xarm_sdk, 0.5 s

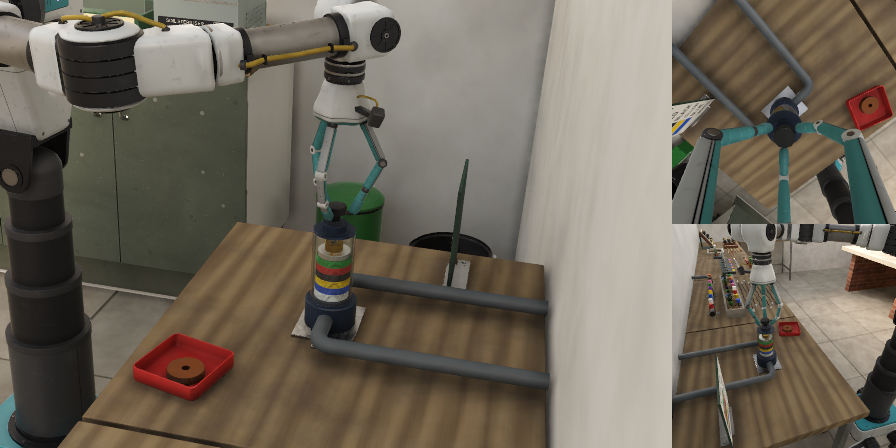R 603 -88 209, 0 1 -100, -93 -37 0, 39, tips 0 -26 199, 23 13 199, -22 13 200. Base. Camera 918 -1272 739, -23 88 -41, 96 28 5
arm.set_servo_cartesian([602.8, -88.4, 209.1, 180.0, 0.7, -68.4])
arm.set_gripper_position(190)
arm.move_thumb(0.0, -26.2, 199.5)
arm.move_index(22.6, 13.4, 199.1)
arm.move_middle(-22.0, 12.6, 199.6)
base.move(0.0, 0.0, 0.0)

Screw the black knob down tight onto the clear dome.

arm.set_servo_cartesian([602.6, -89.0, 209.5, 180.0, 0.4, 7.2])
arm.set_gripper_position(194)
arm.move_thumb(0.0, -26.3, 199.5)
arm.move_index(22.8, 13.6, 199.1)
arm.move_middle(-22.3, 12.8, 199.6)
base.move(0.1, -0.2, 0.0)
